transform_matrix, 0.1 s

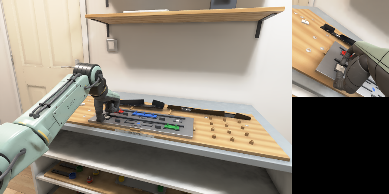R 399 289 25, 6 13 -99, 79 60 13, 12, tips 22 34 128, 24 76 130, 8 53 76, -14 51 68. Base. Camera 157 -350 312, 55 79 -27, 82 -57 3
matrix: -0.615 0.787 0.057 0.399 0.785 0.604 0.133 0.289 0.070 0.126 -0.990 0.025; gripper: 0.012; thumb: 0.022 0.034 0.128; index: 0.024 0.076 0.130; middle: 0.008 0.053 0.076; ring: -0.014 0.051 0.068
base: 0.000 0.000 0.000

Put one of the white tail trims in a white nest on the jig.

matrix: -0.614 0.787 0.059 0.399 0.786 0.603 0.135 0.291 0.071 0.129 -0.989 0.031; gripper: 0.013; index: 0.023 0.081 0.131; ring: -0.014 0.050 0.068
